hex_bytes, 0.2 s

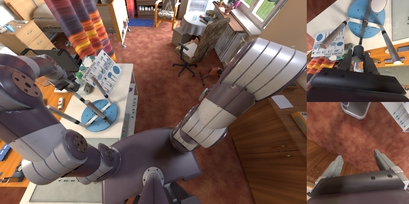R 331 533 300, 0 100 -1, -74 1 67, 94. L -471 473 374, -24 93 26, -58 8 -81, 35. Base. Camera 926, 0 87 50, 100 0 0

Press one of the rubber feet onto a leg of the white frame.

80080080080080080000071F5888278DB76AAB3A90800800800
